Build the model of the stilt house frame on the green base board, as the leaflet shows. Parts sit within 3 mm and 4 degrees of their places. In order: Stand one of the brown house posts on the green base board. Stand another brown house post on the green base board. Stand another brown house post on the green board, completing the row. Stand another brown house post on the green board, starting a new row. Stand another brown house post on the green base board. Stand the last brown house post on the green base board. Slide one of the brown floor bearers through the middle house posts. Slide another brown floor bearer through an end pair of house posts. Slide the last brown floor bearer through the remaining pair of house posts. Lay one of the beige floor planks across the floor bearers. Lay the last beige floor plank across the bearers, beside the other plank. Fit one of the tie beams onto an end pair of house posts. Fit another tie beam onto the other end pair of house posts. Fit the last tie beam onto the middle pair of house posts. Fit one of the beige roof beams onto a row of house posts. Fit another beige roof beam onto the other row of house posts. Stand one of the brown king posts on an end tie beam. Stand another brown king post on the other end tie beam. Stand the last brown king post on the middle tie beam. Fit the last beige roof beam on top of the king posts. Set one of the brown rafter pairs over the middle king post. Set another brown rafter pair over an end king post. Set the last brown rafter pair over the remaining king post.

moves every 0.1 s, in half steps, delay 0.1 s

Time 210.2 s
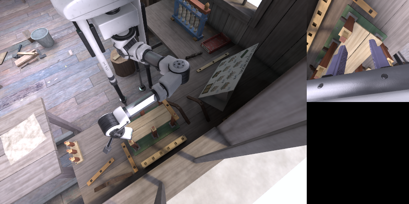C563 R449678290497600499402497522044e516625348

R415512430498530502500
R415510430498530502500
R415510428498530502500
R415512428500532500500
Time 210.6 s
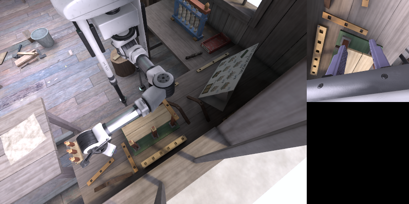C563 R429681274497600500411497545044e498627334

R415512428500532500500
R417520430498530500500
R421532435498528502500
R435558445498524502500
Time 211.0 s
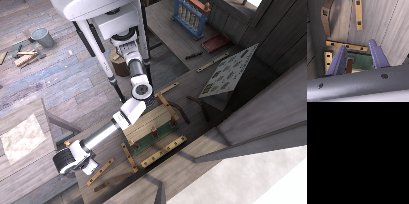C563 R414685262497600500421498561044e475631326

R451580457498518500500
R474600476498510500500
R490606488
R500608496
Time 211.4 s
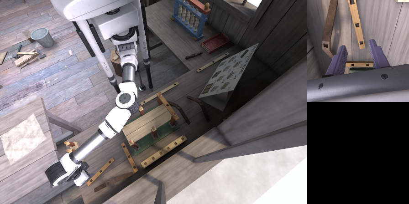C563 R405705254497600500428498570044e464641323

R500602500500500500500
R500582500
R502556500
R502528500
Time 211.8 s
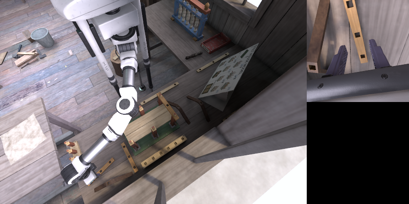C563 R405722254497600501428498570044e462649324

hold
hold
R500500500
R500504500
R502520500
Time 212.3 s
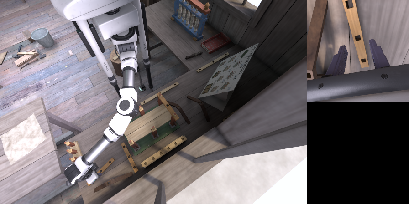C563 R405723254497600500428498570044e462650324

R502538502
R502554502
R502558500
R500548500
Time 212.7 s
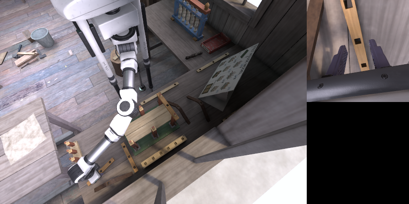C563 R406732255497600500428498570044e461655324

R500534500
R500518500
hold
hold
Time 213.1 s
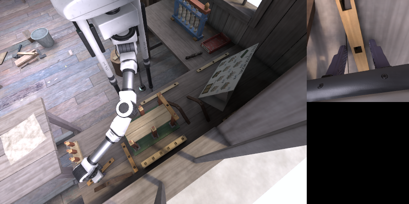C563 R406738255497600501428498570044e460657325

R500498500500500500460
R500498500500500500460
R500500500500500500460
hold
R500500500500500500467
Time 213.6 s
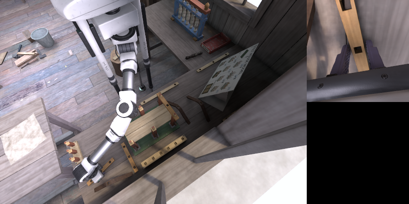C563 R406738255497600500428498570023e460657325

hold
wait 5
R500478500
R502450500
R504420502500498500500
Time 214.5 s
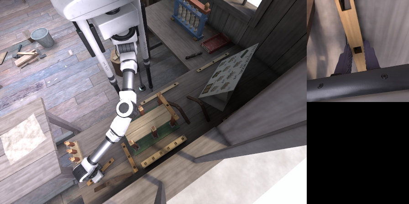C563 R406735255497600500428498570023e461655324

R506404508500494500500
R516398518502486500500
R529402533502476500500
R543412547502466500500e582460514
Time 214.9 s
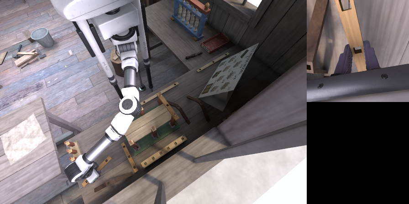C563 R408715257497600500424498565023e471644324

R553424557500458500500
R559434565500450500500
R563440571502446500500
R565442573502444500500
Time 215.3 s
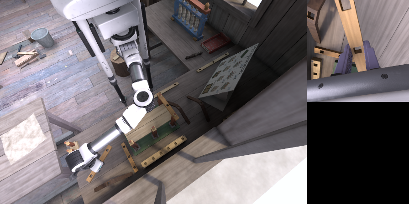C563 R419699269497600499408497538023e491637330

R565444573502444500500
R563444573502444500500
R563444573502446500500
R563442573502446500500
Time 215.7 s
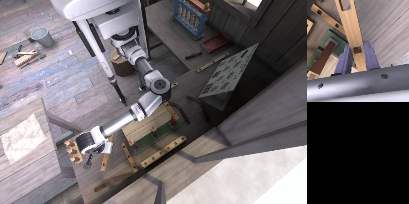C563 R432687284496600499400496499023e508629340

R565442571502444500500
R565450571502444500500
R561464569502446500500
R543494553502460500500
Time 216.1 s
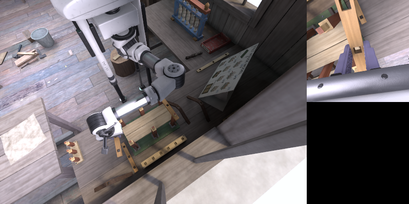C563 R445676298496600498408496462023e521622354

R525518530502476500500
R510522512e512514510
R502510502500496500500e504512502
hold
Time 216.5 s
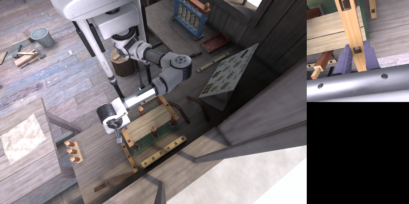C563 R450678304496600499415496448023e525623357

hold
hold
R500504500
R500508500
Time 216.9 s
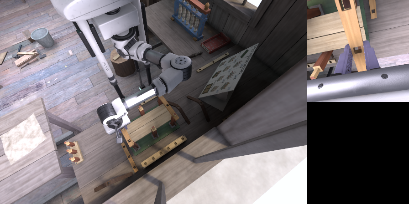C563 R450678304496600499415496447023e525623357

R500510500
R500510500
R500510500
R500510500
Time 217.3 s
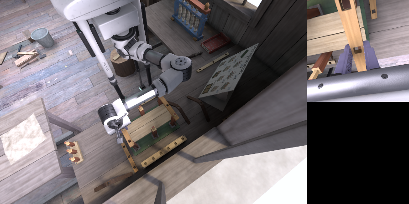C563 R450680304496600499415496447023e525624357

R500510500
R500512500
R500512500
R500510500
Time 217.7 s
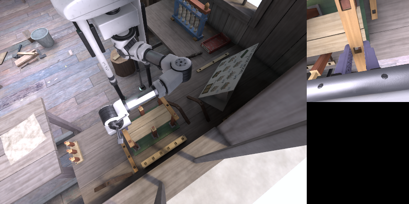C563 R450682304496600499415496447023e525625357

R500510500
R500510500
R500510500
R500510500
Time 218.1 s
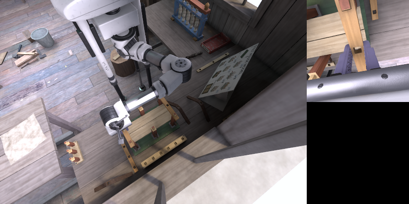C563 R450685304496600499415496447023e525626357

R500512500
R500512500
R500510500
R500508500
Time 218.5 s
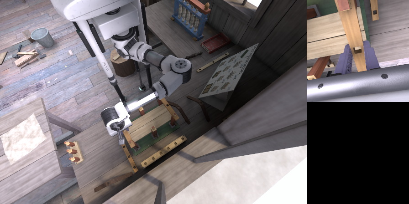C563 R450687304496600499415496447023e525627357

R500506500
hold
hold
R500502500500500500515
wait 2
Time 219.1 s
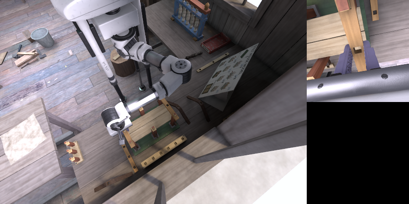C563 R450687304496600498415496447025e525628357

hold
hold
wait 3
R502476500
R502448502
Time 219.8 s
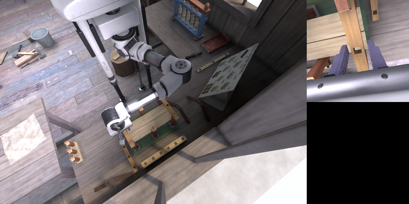C563 R450687304496600499415496447038e525627357

R500422502
R500412500
R500420498
R498442498
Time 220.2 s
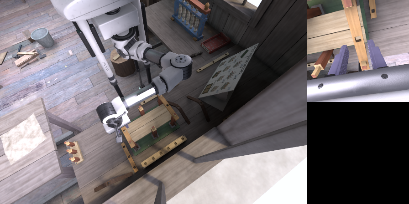C563 R450671304496600498415496448038e524619358

R498470498
R500490500
hold
R500500500
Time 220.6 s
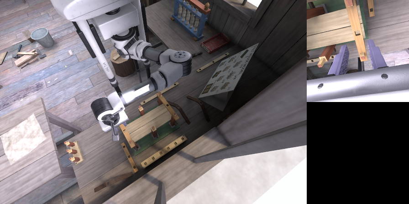C563 R450666304496600499415496448038e524617358

B501500501
B509496509
B523491524
B538486539
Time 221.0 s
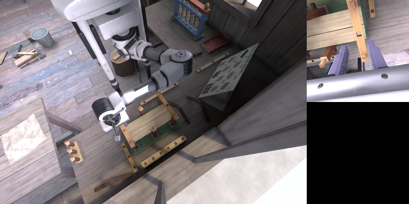C563 R455665302496600498416496445038e527617357

R502506494502500500500 B547483548
B547483548
B538486540
B523491525
